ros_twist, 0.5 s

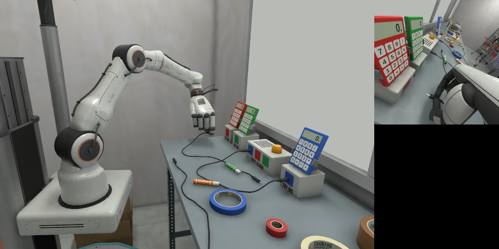R 533 356 44, 12 1 -99, 14 -99 0, 0, tips 24 54 153, 27 79 156, 9 64 89, -14 61 79, -31 60 72. Base. Camera 381 -712 401, 4 96 -27, 100 -4 0

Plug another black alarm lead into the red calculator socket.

twist: {linear: {x: 0.107, y: 0.019, z: -0.015}, angular: {x: 0.00, y: 0.01, z: -0.06}}
gripper: {position: 0.000}
thumb: {thumb_x: 0.000, thumb_y: 0.000, thumb_z: 0.000}
index: {index_x: 0.000, index_y: 0.000, index_z: 0.000}
middle: {middle_x: 0.000, middle_y: 0.000, middle_z: 0.000}
ring: {ring_x: 0.000, ring_y: 0.000, ring_z: 0.000}
little: {little_x: 0.000, little_y: 0.000, little_z: 0.000}
cmd_vel: {linear: {x: 0.000, y: 0.000}, angular: {z: 0.000}}
